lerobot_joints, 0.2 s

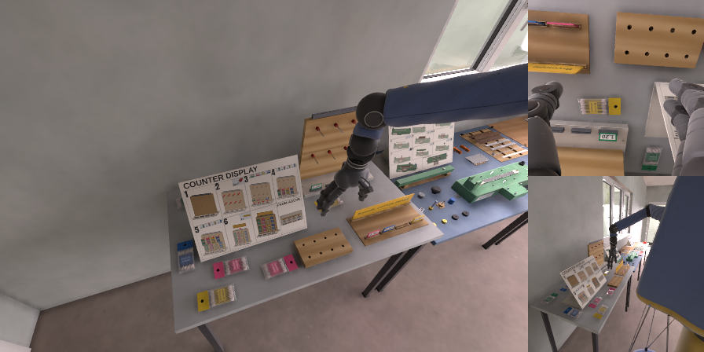R joints 107 51 -126 118 -66 -1 49, 645 -330 934, 0 0 -100, -25 97 0, 142, tips 0 -84 179, 15 80 179, -15 80 179. Torso joints 777. Base. Camera 138 -14 1595, 71 -5 -70, -8 -100 0
{"j1.pos": 107.3, "j2.pos": 51.2, "j3.pos": -125.7, "j4.pos": 117.8, "j5.pos": -65.9, "j6.pos": -0.7, "j7.pos": 48.9, "grip.pos": 93, "thumb_x.pos": 0.0, "thumb_y.pos": -84.3, "thumb_z.pos": 178.8, "index_x.pos": 15.2, "index_y.pos": 80.4, "index_z.pos": 179.1, "middle_x.pos": -15.2, "middle_y.pos": 80.2, "middle_z.pos": 179.0, "t1.pos": 776.7, "forward.pos": 0.0, "left.pos": 0.0, "turn_left.pos": 0.0}

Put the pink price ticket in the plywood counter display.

{"j1.pos": 107.3, "j2.pos": 51.2, "j3.pos": -125.7, "j4.pos": 117.8, "j5.pos": -65.9, "j6.pos": -0.7, "j7.pos": 48.9, "grip.pos": 80, "thumb_x.pos": 0.0, "thumb_y.pos": -72.3, "thumb_z.pos": 176.8, "index_x.pos": 15.2, "index_y.pos": 71.4, "index_z.pos": 178.1, "middle_x.pos": -15.2, "middle_y.pos": 71.1, "middle_z.pos": 178.0, "t1.pos": 776.7, "forward.pos": 0.0, "left.pos": 0.0, "turn_left.pos": 0.0}
